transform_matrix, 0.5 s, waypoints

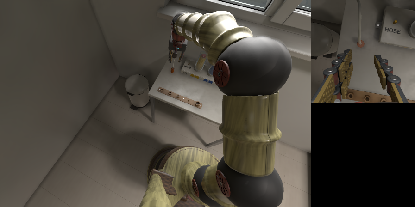R 645 279 892, 26 1 -97, 10 -100 1, 42. Base. Camera 35 214 1503, 41 13 -90, 31 -95 0
matrix: 0.961 0.097 0.257 0.645 0.097 -0.995 0.014 0.279 0.257 0.011 -0.966 0.892; gripper: 0.042
base: 0.000 0.000 0.000

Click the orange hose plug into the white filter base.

matrix: 0.963 0.076 0.258 0.670 0.074 -0.997 0.014 0.289 0.259 0.005 -0.966 0.795
